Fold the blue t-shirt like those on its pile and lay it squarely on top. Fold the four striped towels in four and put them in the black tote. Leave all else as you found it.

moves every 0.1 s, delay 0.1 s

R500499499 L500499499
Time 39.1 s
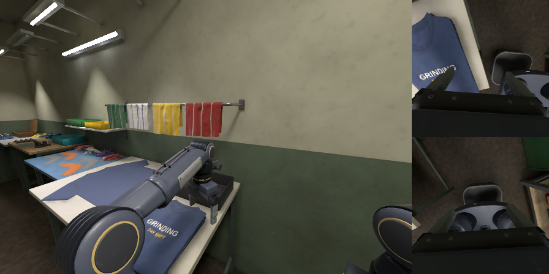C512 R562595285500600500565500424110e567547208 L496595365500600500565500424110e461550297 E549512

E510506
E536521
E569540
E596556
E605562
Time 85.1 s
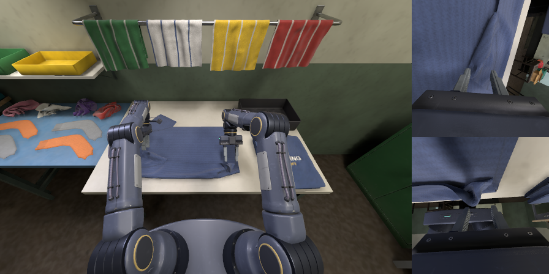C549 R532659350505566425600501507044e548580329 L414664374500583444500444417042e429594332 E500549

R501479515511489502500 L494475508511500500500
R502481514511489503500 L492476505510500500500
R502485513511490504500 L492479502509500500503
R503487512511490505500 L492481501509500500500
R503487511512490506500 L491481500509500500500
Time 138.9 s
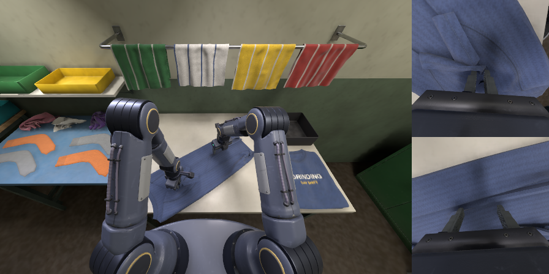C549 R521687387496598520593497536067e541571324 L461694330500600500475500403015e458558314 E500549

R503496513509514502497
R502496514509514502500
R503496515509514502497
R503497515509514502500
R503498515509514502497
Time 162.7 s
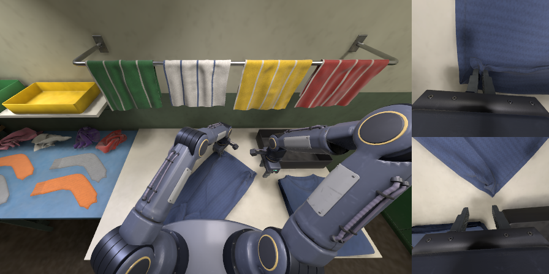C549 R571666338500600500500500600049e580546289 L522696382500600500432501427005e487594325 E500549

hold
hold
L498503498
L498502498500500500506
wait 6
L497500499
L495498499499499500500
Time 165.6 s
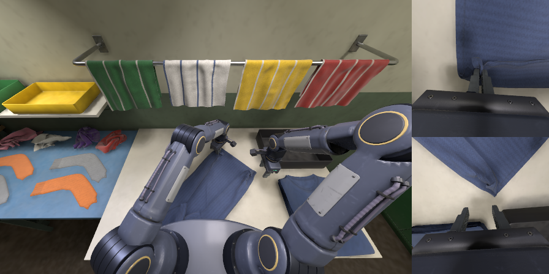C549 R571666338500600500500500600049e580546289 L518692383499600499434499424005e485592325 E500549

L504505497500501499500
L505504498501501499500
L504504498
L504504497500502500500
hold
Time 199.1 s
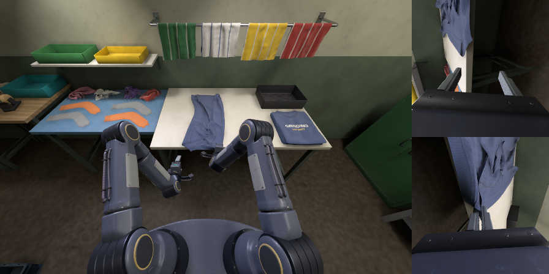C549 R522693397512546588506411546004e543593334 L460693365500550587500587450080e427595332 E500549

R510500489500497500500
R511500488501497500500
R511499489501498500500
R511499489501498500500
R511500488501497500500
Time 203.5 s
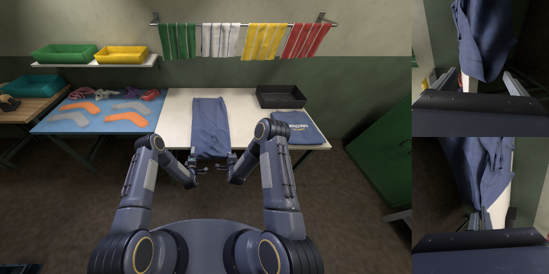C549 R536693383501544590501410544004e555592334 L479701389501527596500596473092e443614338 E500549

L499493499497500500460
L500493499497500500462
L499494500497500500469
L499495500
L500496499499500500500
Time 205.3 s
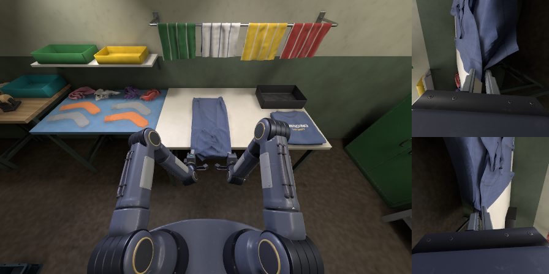C549 R536693383501544590501410544004e555592334 L478697389501534594500594466017e442608337 E500549

L500499499500500500496
hold
L500499499501500500496
Le497503500
L500500499500500500497
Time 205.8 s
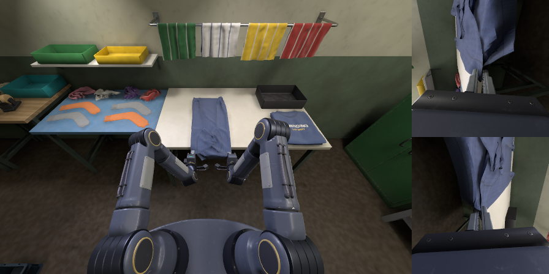C549 R536693383501544590501410544004e555592334 L478697389501534594500594466009e441608337 E500549

hold
L500499499500500500497
hold
hold
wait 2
L500496499498500500505
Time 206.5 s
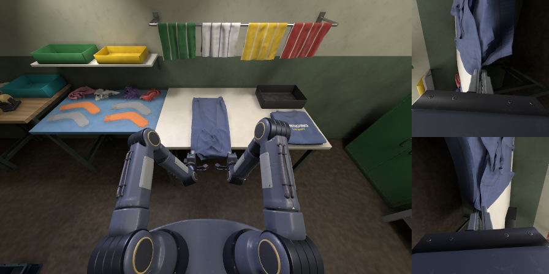C549 R536693383501544590501410544004e555591334 L478697389501534594500594466004e441608337 E500549

L500494499496500500500
L500493498495500500500
L500493498495500500500
L499492498496500500500
L499493498496500500500
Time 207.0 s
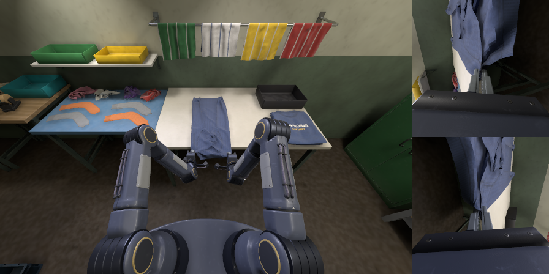C549 R536693383501544590501410544004e555592334 L478694388501541591500591459004e439601336 E500549

L500496498
hold
hold
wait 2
Le505497500
Le522488499
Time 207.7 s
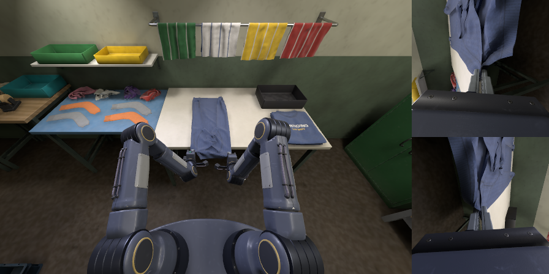C549 R536693383501544590501410544004e555591334 L478693388501544590500590456004e440599335 E500549

Le538482498
Le544483496
Le546485493
L500499500e548488490
Le547491488
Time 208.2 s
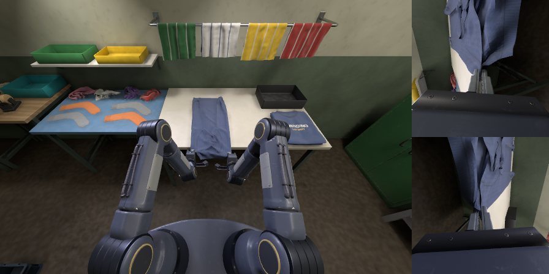C549 R536693383501544590501410544004e555592334 L478693388501543590500590457004e463590332 E500549

Le548495486
Le548499484
L500499499e546502482
Le545506480
Le545511478
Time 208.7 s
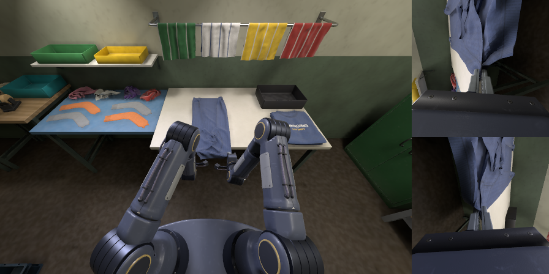C549 R536693383501544590501410544004e555592334 L478693388501544590500590456004e488591323 E500549

Re490499500 L500499499e532509483
R500500498e474496500 Le514505492
Re464495498
Re460496496
Re461497495
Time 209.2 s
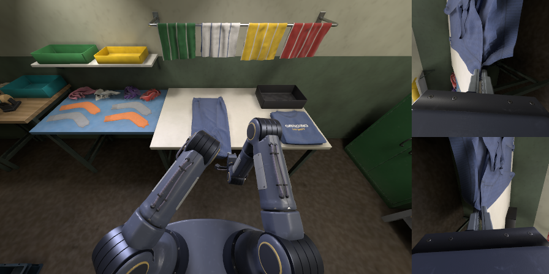C549 R536693383500544590501410544004e541590333 L478693388500544590500590456004e497593319 E500549

R500498499e464498494 L500498499
R500495496e476495494 L499496496499500500500
R500490492499500499500 L499492492
R501484489498500499500 L499487488498500500500e505487491
R502481487498500500500 L499484486498500500500e505483489
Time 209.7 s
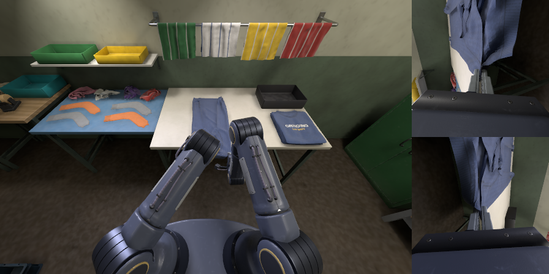C549 R536690381501545589500411545004e532585330 L478691386500545589500589455004e497589317 E500549

R502480486498500500500 L498482485498500500500e502480489
R501479486498500500500 L497482485498500500500
R501478487497500500500 L498481486497500500500
R501478487497500499500 L499481486497500500500
R500479487496500499500 L500481486496500500500
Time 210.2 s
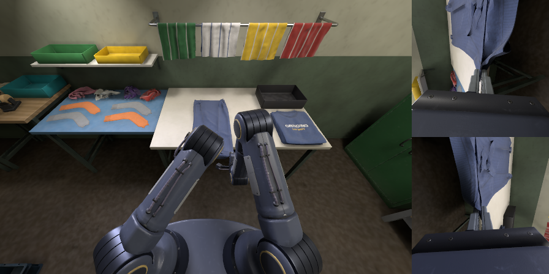C549 R537679374501549587500413549004e534571323 L477681379501549587500587451004e497577311 E500549

R499479487495500500500 L499482486495499500500
R500479487495500500500 L499481486494500500500
R500479486494500500500 L500480486494500500500
R499479486494500500500 L500480486494500500500
R500479486494500500500 L500480486494500500500
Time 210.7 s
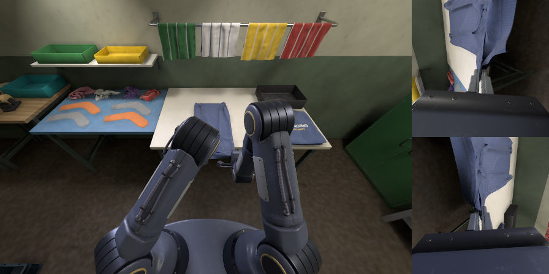C549 R537668367501557582500418557004e537555311 L477671371500557582500582443004e492562301 E500549

R500478487494500500500 L499479487494500500500
R500478488493500500500 L499478487493500500500
R499478490493500500500 L500478489493500500500
R500477491493500500500 L499478491494499500500
R500477493493500499500 L499478493493499500500
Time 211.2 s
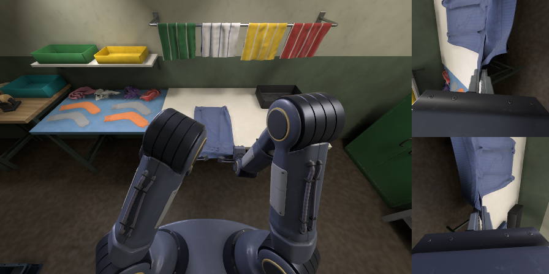C549 R537657361500567574500426567004e543542292 L477660365500567574500574433004e484548288 E500549

R500477496493500499500 L500478494492500500500
R499477497492500500500 L500477496492500500500
R500477497491500500500 L500477497492500500500
R500477498491500500500 L500477496491500500500
R499476498491500500500 L500477496491500500500
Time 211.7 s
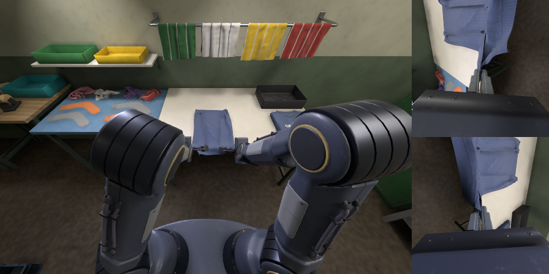C549 R537644359500577563500437577004e537535274 L477648363500577563500563423004e476540276 E500549

R499476498491500500500 L500478497491500500500
R500476498492500500500e475502483 L500478497491500500500
R500479498493500500500e480503488 L499480497493500500500
R500482498493501500500e487502492 L500482497494500500500
R501486498495501499500e493502496 L500487498495500500500
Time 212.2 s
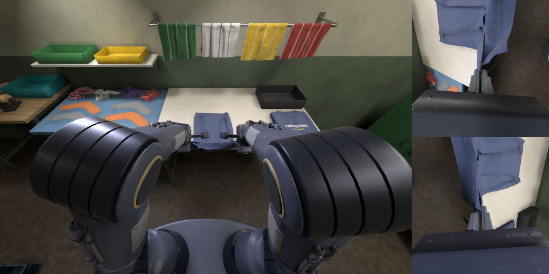C549 R537632359500586551500449586004e526536266 L477636362500586551500551414004e472537270 E500549

R501490499497500499500e496501498 L500490499496500500500
R500495499498500500500e498500500 L500495499
Re499500501
L500499499
hold
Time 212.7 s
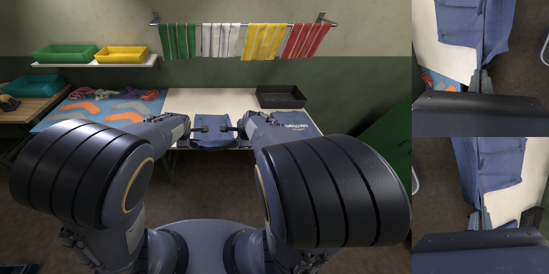C549 R537629359501588547500453588004e525536265 L477633361500588547500547412004e471536270 E500549

hold
hold
hold
hold
hold
hold
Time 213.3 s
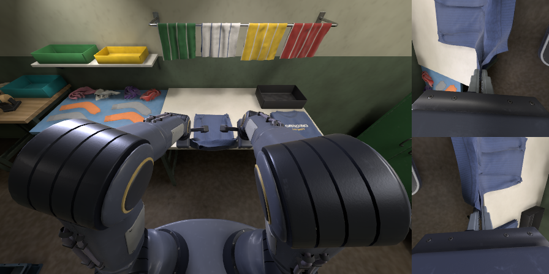C549 R537629359501588547500453588004e525536265 L477633362500588547500547412004e471536270 E500549

hold
hold
hold
hold
hold
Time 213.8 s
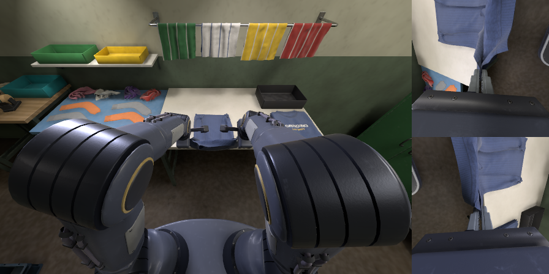C549 R537629359501588547500453588004e525536265 L477633362500588547500547412004e471536270 E500549

hold
hold
hold
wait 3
R500493499499500500500 L500494498499500500500
R499487499498500500500 L500487498497500500500
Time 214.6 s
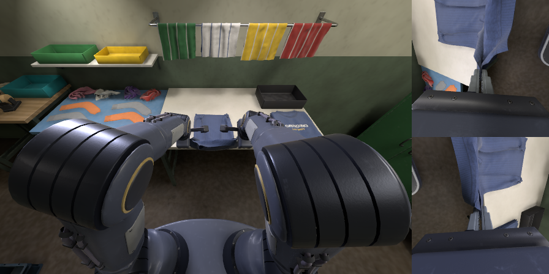C549 R537628359501589546500454589004e525536265 L477632361500589546500546411004e470536269 E500549

R499482500496500500500 L500481499496500500500e499499496
R500478501495500500500 L499478500495500500500
R500476502494500500500 L500478502494500500500
R500477504493500500500e496502507 L500478503493500500500
R500481509491500501500e495504518 L500482507492501501500
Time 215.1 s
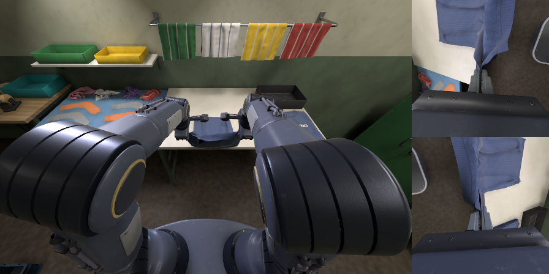C549 R537617360500593538500462593004e524537265 L477621362500593537500537407004e469536269 E500549

R500487513490500501500 L500487511490501501500
R500494518491500500500 L500494516491500500500
R500499521493500500500 L500499519492500500500
R500501522494500500500 L500502520494500500500
R500502522494500500500 L500502521495500500500
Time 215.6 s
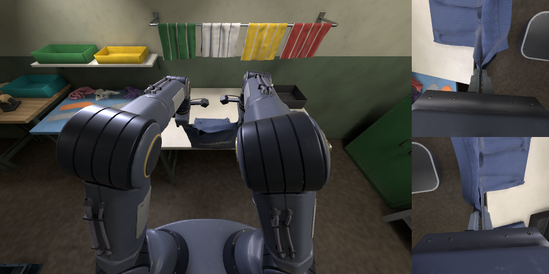C549 R537614370500597523500477597004e522542281 L477618372499597522499522403004e471540283 E500549

R500503522495500500500 L500503521495500499500
R500503521495500501500e499516532 L500503521495500500500
R500503521495500501500e500518532 L500503521495500500500
R500504522495500500500e502520533 L500504521495500500500
R500505522495500500500e504521533 L500506521495500500500
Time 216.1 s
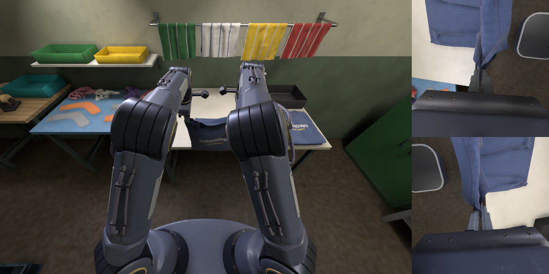C549 R537616383500599512501488599004e522551299 L477621384500599512499512401004e473549299 E500549

R500507520495500500500e506523532 L500507520495500500500
R500510519495500500500e507524531 L500510518495500500500
R500512518495500500500e508525530 L500513517495500500500
R500514517495500501500e508526528 L500514516495500500500
R500516515496500501500e509526526 L500515514496500500500
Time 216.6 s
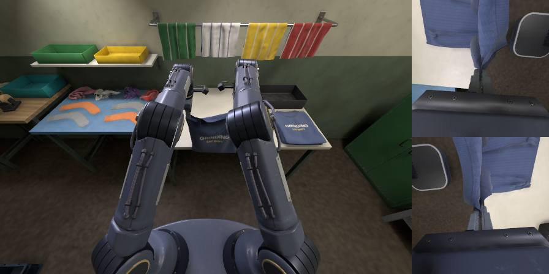C549 R537622394500600502501498600004e525563314 L477627394499600502499502400004e473563314 E500549

R500515512497500500500 L500514511496500499500
R500512510497500500500 L500513509497500499500
R500509507 L499510507498500500500
R500507504499500500500 L500506504498500500500
R500502501499500500500 L500502500
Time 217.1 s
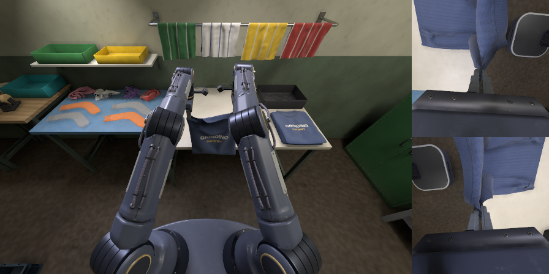C549 R537629399500600497501503600004e529572322 L477633399500600497499497400004e471574322 E500549

R500500499
hold
hold
hold
L500500499
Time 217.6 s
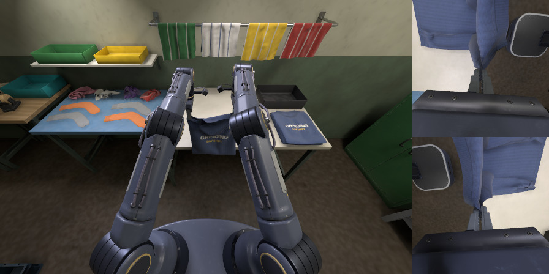C549 R537629399499600497500503600004e529573323 L477633399500600496499496400004e471574323 E500549

hold
hold
hold
hold
hold
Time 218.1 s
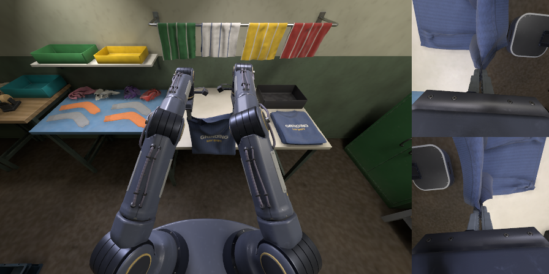C549 R537629399500600497500503600004e529573323 L477634400500600496499496400004e471574323 E500549

hold
hold
hold
hold
hold
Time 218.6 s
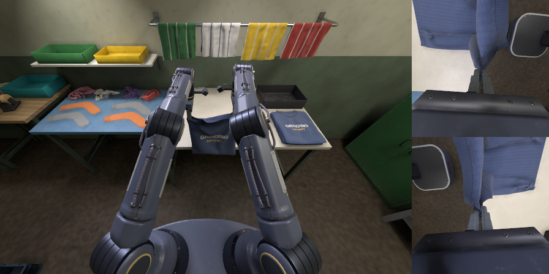C549 R537629399500600497500503600004e529573323 L477634400500600496499496400004e471574323 E500549

hold
hold
hold
hold
hold
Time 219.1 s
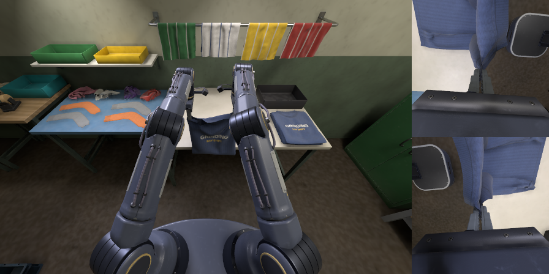C549 R537629399500600497500503600004e529573323 L477634400500600496499496400004e471574323 E500549

hold
hold
hold
hold
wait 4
L499500497
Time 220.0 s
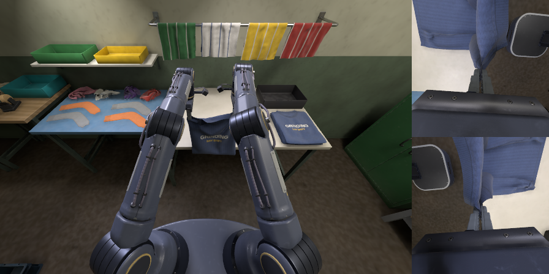C549 R537629399500600497500503600004e529573323 L477634400500600496499496400004e471574323 E500549

L499502497499500500500
L499504496498500501500e492504505
L499505496498500501500e487503506
L499503496498500500500e485503505
L499502497e485503506
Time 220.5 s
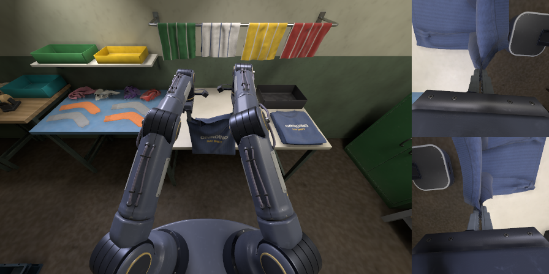C549 R537629399500600497500503600004e529573323 L477636398499600493499493400004e467574324 E500549

L500500498e484503505
L501498499e485504504
L500496500501500500500e486503504
L500494501502500499500e487502504
L500494501e489504502
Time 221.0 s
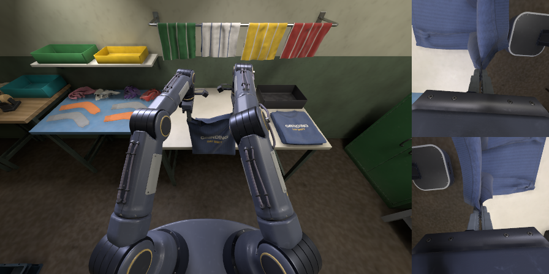C549 R537629399500600497500503600004e529573323 L477635399500600495499495400004e459574325 E500549

L500495500501500500500e492505503
L500496500501500500500e495504502
L500498499
hold
hold
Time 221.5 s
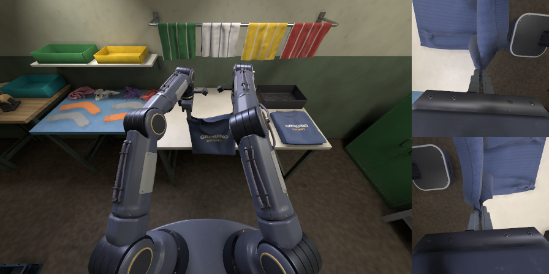C549 R537629399500600497500503600004e529573323 L477634400500600496499496400004e456574326 E500549

hold
hold
hold
L500499497
hold
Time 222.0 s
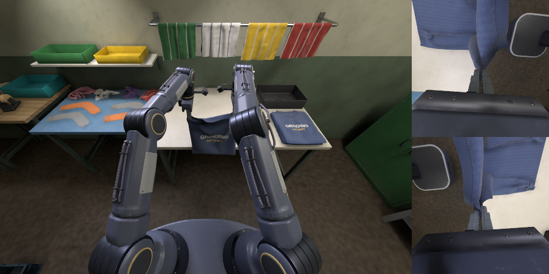C549 R537629399500600497500503600004e529573323 L477634399500600496499496400004e456574326 E500549

hold
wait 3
R500500498
R501502497
R501504497e505498500
R502506496500501500500e510495499
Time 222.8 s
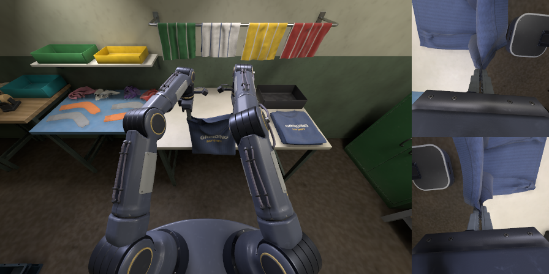C549 R537630399500600497500503600004e530572322 L477634399500600496499496400004e456573326 E500549

R502506496e512494499
R501506496e513494499
R500505496e516495500
R500504497e518496501
Re520498502
